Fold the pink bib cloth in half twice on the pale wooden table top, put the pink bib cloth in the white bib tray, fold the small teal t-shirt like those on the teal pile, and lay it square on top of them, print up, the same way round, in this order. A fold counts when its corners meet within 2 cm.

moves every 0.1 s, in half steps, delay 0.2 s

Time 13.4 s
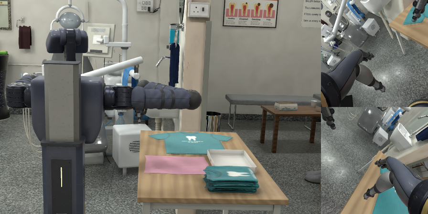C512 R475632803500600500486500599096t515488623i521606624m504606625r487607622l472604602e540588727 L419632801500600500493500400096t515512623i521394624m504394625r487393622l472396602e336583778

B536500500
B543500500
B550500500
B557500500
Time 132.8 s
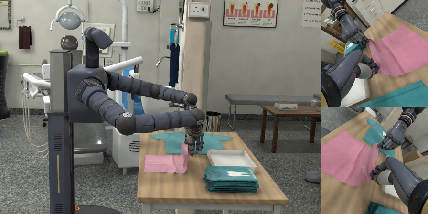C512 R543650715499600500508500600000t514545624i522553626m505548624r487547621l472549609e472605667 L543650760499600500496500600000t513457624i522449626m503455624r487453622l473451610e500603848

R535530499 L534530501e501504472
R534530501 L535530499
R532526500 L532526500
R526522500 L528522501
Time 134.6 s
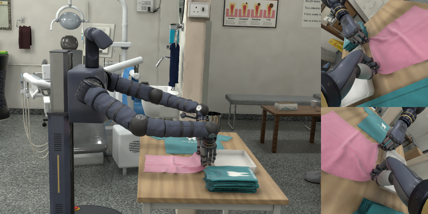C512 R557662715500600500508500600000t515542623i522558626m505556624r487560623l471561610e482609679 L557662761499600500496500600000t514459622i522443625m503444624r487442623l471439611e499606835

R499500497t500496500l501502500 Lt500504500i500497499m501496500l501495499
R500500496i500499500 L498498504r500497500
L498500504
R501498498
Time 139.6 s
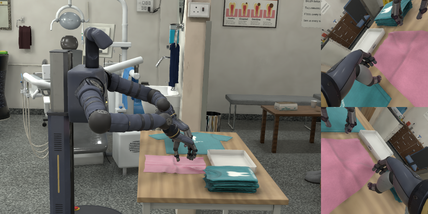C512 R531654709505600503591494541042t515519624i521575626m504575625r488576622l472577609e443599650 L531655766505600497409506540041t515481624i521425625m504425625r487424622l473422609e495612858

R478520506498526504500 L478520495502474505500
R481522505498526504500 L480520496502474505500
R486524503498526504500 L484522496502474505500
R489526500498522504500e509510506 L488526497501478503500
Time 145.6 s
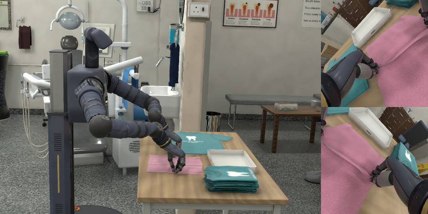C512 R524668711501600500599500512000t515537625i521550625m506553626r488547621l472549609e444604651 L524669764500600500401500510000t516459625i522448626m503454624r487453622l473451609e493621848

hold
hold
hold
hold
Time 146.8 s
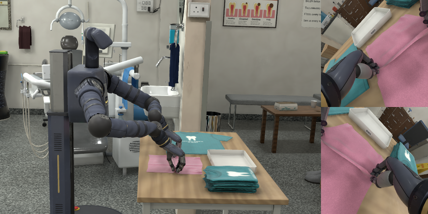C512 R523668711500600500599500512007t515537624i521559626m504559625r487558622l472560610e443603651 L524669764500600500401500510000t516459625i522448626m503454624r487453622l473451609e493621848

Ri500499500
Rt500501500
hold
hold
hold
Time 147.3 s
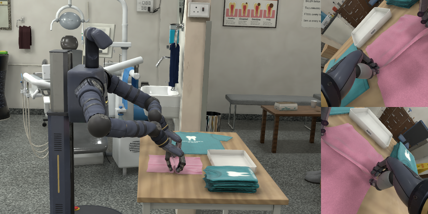C512 R523668711500600500599500512014t515533624i521561626m504561625r488562621l472564609e443603651 L524669764500600500401500510000t516459625i522448626m503454624r487453622l473451609e493621848

R500504500
R500506500
R500508500
R500508500
hold
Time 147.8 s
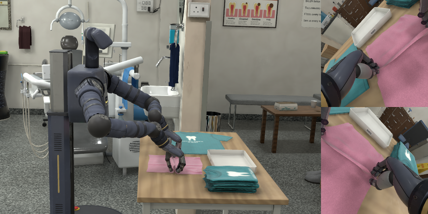C512 R523669711500600500599500512014t515533624i521561626m504561625r488562621l472564609e443603651 L524669764500600500401500510000t516459625i522448626m503454624r487453622l473451609e493621848

hold
Rt500504500i500494500m500495500r500495500l500496500
hold
Ri500494499m500495500r500495500l500496500
Rt500504500i500493499m500495500r500495500l500496500
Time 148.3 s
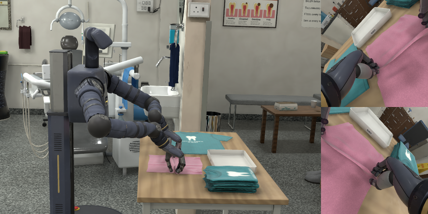C512 R523669711501600500599499512008t515535624i521557626m504558625r487558622l472561609e443603651 L524669764500600500401500510000t516459625i522448626m503454624r487453622l473451609e493621848

Rm500495500r500495500l500496500
Rt500504500m500495500r500495500l500496500
Rt500505500i500495499m500495500r500495500l500496500
Rt500506500m500494500r500495500l500496500
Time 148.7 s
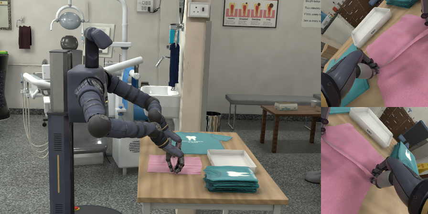C512 R523669711501600500599499512001t515537625i521552626m504553626r487552622l472556609e443603651 L524669764500600500401500510000t516459625i522448626m503454624r487453622l473451609e493621848

R500506500t500501499r500496500l500495500
Rt501517494i499491497m501494497l500495500
Rt503531486i498484493m501491494
Rt505542479i497479490m501489493
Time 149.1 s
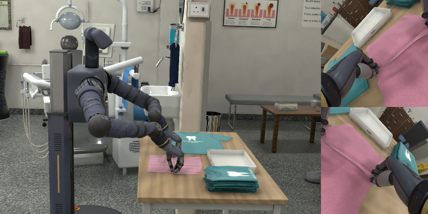C512 R523669711501600500599499512000t515536625i521551626m504550626r487547622l472551609e443603651 L524669764500600500401500510000t516459625i522448626m503454624r487453622l473451609e493621848

hold
Rt505538480
Ri496477489
Ri496477489
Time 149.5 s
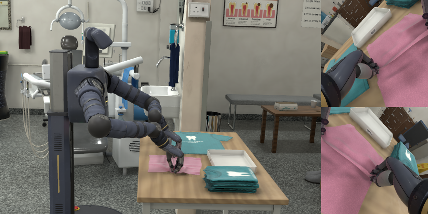C512 R523669711501600500599499512000t515541624i523552626m502548624r487547622l472549609e443603651 L524669764500600500401500510000t516459625i522448626m503454624r487453622l473451609e493621848

Rt505537480m503491495
hold
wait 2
Rm501490495
R501504498501500498500
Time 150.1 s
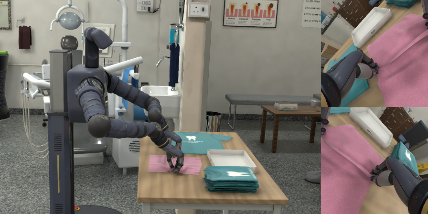C512 R523669711501600500599499512000t515541625i522552626m504548625r487547622l472549609e443603651 L524669764500600500401500510000t516459625i522448626m503454624r487453622l473451609e493621848

R499500497500500494500
R498496499502500490500
R498492499503500488500
R500492500501500492500
hold
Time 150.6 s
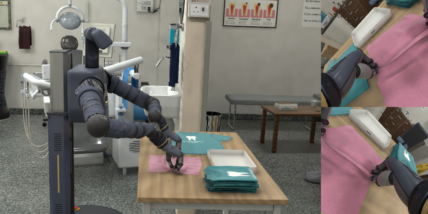C512 R523668711506600501599494512000t515541625i522552626m504548625r487547622l472549609e441602650 L524669764500600500401500510000t516459625i522448626m503454624r487453622l473451609e493621848

hold
hold
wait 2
R498500499500500496500t504533483i497480491m501492495r500502500l500502501
R494500500500500494500t502515492i498495497m500503498r500508500l499507501
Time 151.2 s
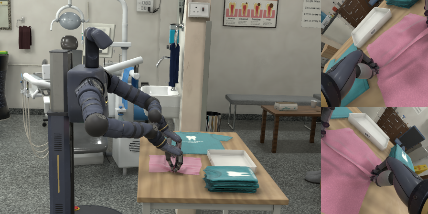C512 R523667711509600501599491512000t515541625i522552626m504548625r487547622l472549609e440602650 L524669764500600500401500510000t516459625i522448626m503454624r487453622l473451609e493621848

R492498499501500492500t500494499i499509499m500510499r499520502l499514501
R494498498501500492500t500486500i500513499m499514500r500514500l500515500
R494500500500500494500t499482501i500514499m499516501r501508499
R494500500500500494500t500487501i500509500r501505499l501506499
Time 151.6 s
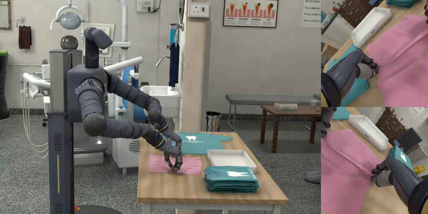C512 R521667710514599502598486512000t515541623i521557626m504555624r487560623l471559610e438601649 L524669764500600500401500510000t516459625i522448626m503454624r487453622l473451609e493621848

R494498500500500494500t500496500i500503500m500505500l501505499
R494498500501500492500i500499500
R494500500501500492500m500499500
R496500500500500494500
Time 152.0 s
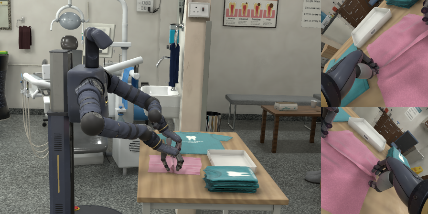C512 R520667710519598502597481512027t515526624i521568625m504568625r488567622l472568609e436600648 L524669764500600500401500510000t516459625i522448626m503454624r487453622l473451609e493621848

R498500499
hold
R500500500
hold
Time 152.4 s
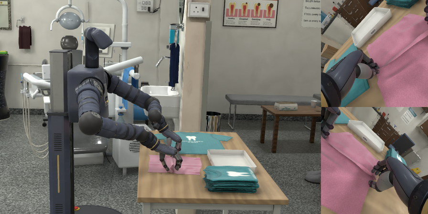C512 R519666710523597502597477512026t515526624i521567625m504567625r488567622l472570609e435600648 L524669764500600500401500510000t516459625i522448626m503454624r487453622l473451609e493621848

hold
R500504500
R500508500
R500510500
R503508499
hold
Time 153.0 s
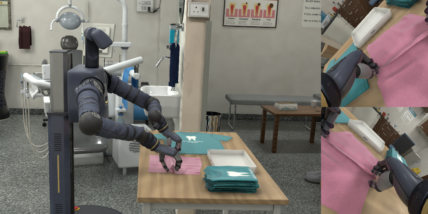C512 R519668710522597502597477512025t515526624i521567625m504567625r488567622l472570609e435600648 L524669764500600500401500510000t516459625i522448626m503454624r487453622l473451609e493621848

R500504500
Rt500500501
hold
Rt500502501i500497500m500496500r500495500l500496500
R504504500t500504500i500496500m500495500r500494500l500495500
R506506500t500505500i500496500l500495500
R508506501t500505500i500496500m500495500r500494500l500495500
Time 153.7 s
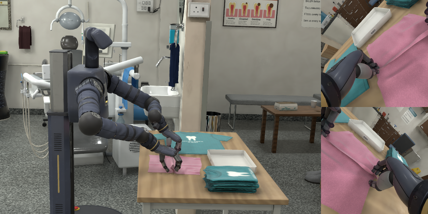C512 R519668710522597502597477512022t515529625i521565625m504565625r488565622l472568609e435601648 L524669764500600500401500510000t516459625i522448626m503454624r487453622l473451609e493621848

R508504501t500504500i500496500m500495500r500494500l500495500
R506504500t500503500i500495500m500495500r500494500l500496500
R506504500t500504500i500495500m500495500r500494500l500495500
R506504500i500495500m500495500r500494500l500495500
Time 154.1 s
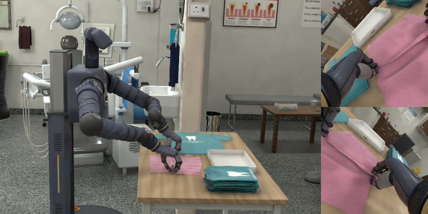C512 R521668710522597502597477512010t515535624i521560625m504559625r488558622l472561609e436601648 L524669764500600500401500510000t516459625i522448626m503454624r487453622l473451609e493621848

R508504501t500503500i500495500m500495500r500494500
R508504501t500503500i500495500m500495500r500494499l501495500
R506506500t500504500i500494500m500494500l501495500
Rt500505500i500494499m500494499l500495500
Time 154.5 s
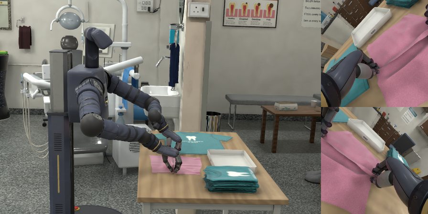C512 R522668711523597502597477512001t515538624i521555626m504554626r488551622l472556609e437602649 L524669764500600500401500510000t516459625i522448626m503454624r487453622l473451609e493621848

R503506499t500501500i500493498m501494499l500495500
Rt502517494i499490496m501493496
R501508498t503530487i498484493m501490495
Rt505540479i497479490m501487493
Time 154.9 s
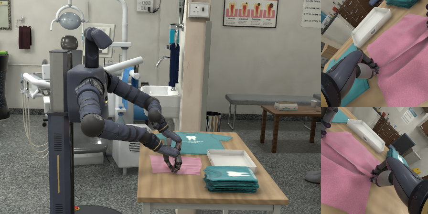C512 R523668711523597502597477512000t515537626i522551626m504551627r488548621l472550609e437602649 L524669764500600500401500510000t516459625i522448626m503454624r487453622l473451609e493621848

hold
Rm501489494
hold
hold
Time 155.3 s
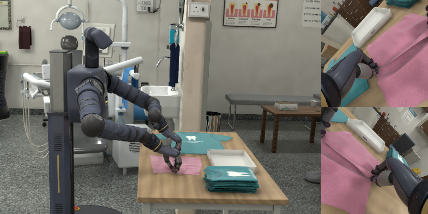C512 R523668710523597502597477512000t516540625i522551626m507549626r488548621l472549609e437602649 L524669764500600500401500510000t516459625i522448626m503454624r487453622l473451609e493621848

R499498502 L502500501
R499490502501500503500 L500492500
R500480500 L500480500
R500468500498500504500 L500468500
R500458500498500506500 L497460501
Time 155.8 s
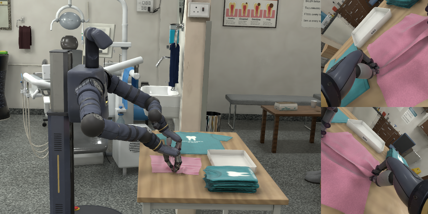C512 R523667711522598503597478511000t517540625i522552626m507549626r488547621l472549609e436601648 L524667764500600500401500510000t516459625i522448626m503454624r487453622l473451609e493621848

R500456500500502506500 L497456501500498500500
R497456501500502506500 L497454501
R496454500500502506500 L494456500499498502500e510478497
R494452500500502506500 L489454500e510476496
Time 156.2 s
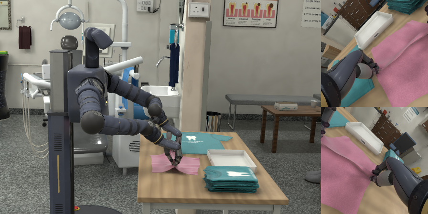C512 R522658710518598502598482511000t517540625i522552626m507549626r488547621l472549609e437598648 L523658765500600500400500509000t516459625i522448626m503454624r487453622l473451609e495617848

R489452500500502506500 L488454502500498500500e509478495
R487454501500502506500 L487456501
R486458498500502506500 L485456500500498500500
R486462498500502506500 L483460500e512468492
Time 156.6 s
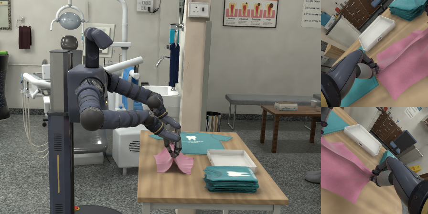C512 R520647710513599501599487509000t517540625i522552626m507549626r488547621l472549609e436594647 L521648765500600500400500508000t516459625i522448626m503454624r487453622l473451609e497612847

R485464500500502506500 L483464500500498500500e515454495
R480466501500500506500 L478466500502498501500e515450495
R477468499500500506500 L476466501502498501500e513450495
R472472499500502506500 L471468501e510452496
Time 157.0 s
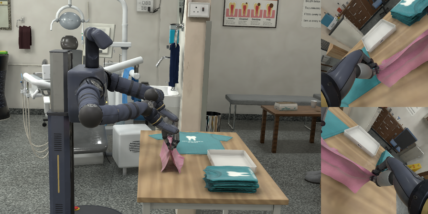C512 R517639710509600501599491508000t517540625i522552626m507549626r488547621l472549609e434591647 L517640765500600500400500507000t516459625i522448626m503454624r487453622l473451609e500604846

R470472501500502506500 L468470500e509454495
R465474501 L465472501500498500500e507452492
R463476500498500504500 L462472502e507448494
R463478500500500506500 L462476502e505448493
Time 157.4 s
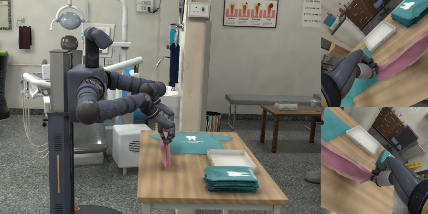C512 R510633710504600500600496507000t517540625i522552626m507549626r488547621l472549609e431587646 L511633765500600500400500506000t516459625i522448626m503454624r487453622l473451609e502593845

R468484500 L467480502e503452493
R477490499500500504500 L474486500e502466490
R485492500 L480492501e500476496
R491496501 L491496501e500488496
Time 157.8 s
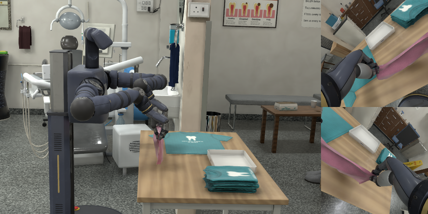C512 R502629710501600500600499507000t517541625i522552626m507549626r488547621l472549609e426583645 L503628765501600500400501505000t516459625i522448626m503454624r487453622l473451609e502583843

Le500496500
hold
hold
hold
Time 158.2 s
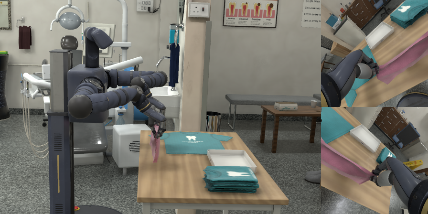C512 R501628710500600500600500507000t517541625i522552626m507549626r488547621l472549609e425583645 L501627765500600500400500505000t516459625i522448626m503454624r487453622l473451609e502582843

hold
hold
hold
hold
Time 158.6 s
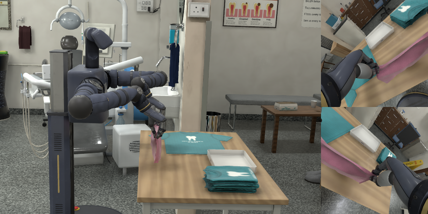C512 R501628710500600500600500507000t517541625i522552626m507549626r488547621l472549609e425583645 L501627765500600500400500505000t516459625i522448626m503454624r487453622l473451609e502581843

hold
hold
hold
hold
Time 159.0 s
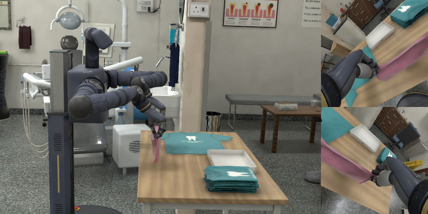C512 R501628710500600500600500507000t517541625i522552626m507549626r488547621l472549609e425583645 L501627765500600500400500505000t516459625i522448626m503454624r487453622l473451609e502582843

hold
hold
hold
hold
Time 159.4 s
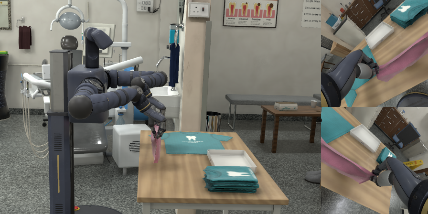C512 R501628710500600500600500507000t517541625i522552626m507549626r488547621l472549609e425583645 L501627765500600500400500505000t516459625i522448626m503454624r487453622l473451609e502582843

hold
hold
hold
hold
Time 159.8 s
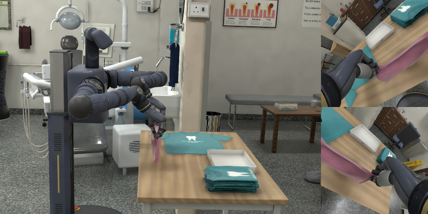C512 R501628710500600500600500507000t517541625i522552626m507549626r488547621l472549609e425583645 L501627765500600500400500505000t516459625i522448626m503454624r487453622l473451609e502582843

hold
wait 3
R500502500
R500506500 L500504500499498502500e500496500
R500512500499502502500 L502508501e499486502
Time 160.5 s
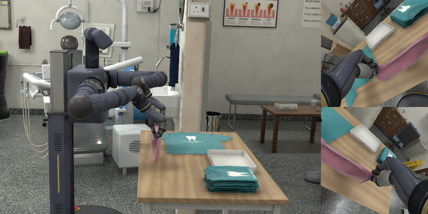C512 R501628710500600500600500507000t517541625i522552626m507549626r488547621l472549609e425583645 L501627765500600500400500505000t516459625i522448626m503454624r487453622l473451609e502582843

R502518501 L506512500501500503500e499488502
R506524500499500502500 L508516501e499492502
R511530500498500504500 L513518501500500504500e500498506
R513532501500500504500 L515522500
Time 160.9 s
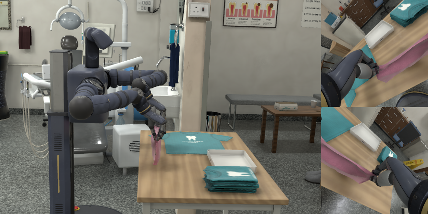C512 R501632710499600500600501506000t517541625i522552626m507549626r488547621l472549609e427584645 L502630765499600500400499504000t516459625i522448626m503454624r487453622l473451609e502579843

R514530502500500504500 L517524500500500504500
R517526500500500506500 L520524499500500506500
R520524499499500508500 L523524501499500508500
R523524501499500508500 L525524502499500508500
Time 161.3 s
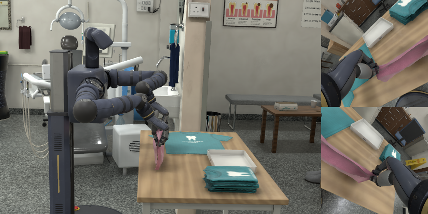C512 R505639710495600500600505506000t517541625i522552626m507549626r488547621l472549609e431588646 L506635765494600500400494504000t516459625i522448626m503454624r487453622l473451609e502582845

R525524502500500506500 L526526500500500506500
R526522500500500506500 L528526501501500507500
R527520498500500506500 L528524501501500507500e498526504
R528520501500500506500 L529524499500500506500
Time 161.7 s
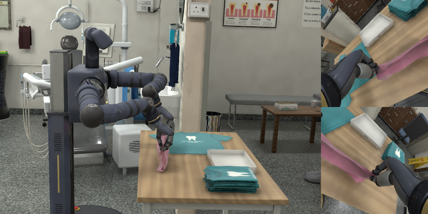C512 R510644710489599499599511506000t517541625i522552626m507549626r488547621l472549609e438593647 L512641765488599501401488505000t516459625i522448626m503454624r487453622l473451609e502586846

R528522501500500506500 L530526499500500506500
R528522501500500506500 L530526501500500506500
R528520501500500506500 L528524501500500506500
R528520501499500508500 L528524501500500506500
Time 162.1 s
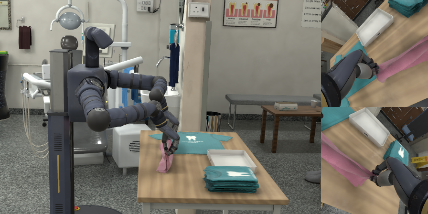C512 R516649710483599499598517506000t517541625i522552626m507549626r488547621l472549609e444598650 L518646765483599501402483505000t516459625i522448626m503454624r487453622l473451609e502591847

R526522500499500508500 L528526501499500508500
R526522500499500508500 L528526501501500509500
R526522500499500508500e526510511 L526526500501500509500
R526522500500500506500 L527526498500500506500
